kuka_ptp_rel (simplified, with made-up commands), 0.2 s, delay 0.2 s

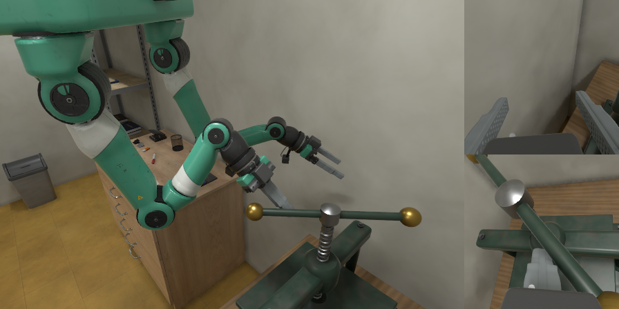R joints -27 10 134 156 105 -128, 390 -109 1249, 67 -10 -73, -51 -78 -36, 0. L joints 0 13 100 0 -55 0, 536 201 1191, 84 0 -54, 0 -100 0, 80. Torso joints 553. Base. Camera 390 -606 1671, -22 85 -48, 97 23 -5

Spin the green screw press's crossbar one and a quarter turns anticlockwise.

R: PTP_REL {A1 5.58, A2 7.21, A3 -9.65, A4 0.54, A5 -0.13, A6 -0.59}
L: PTP_REL {A1 -0.05, A2 0.15, A3 -0.18, A4 -0.04, A5 0.09, A6 0.07}
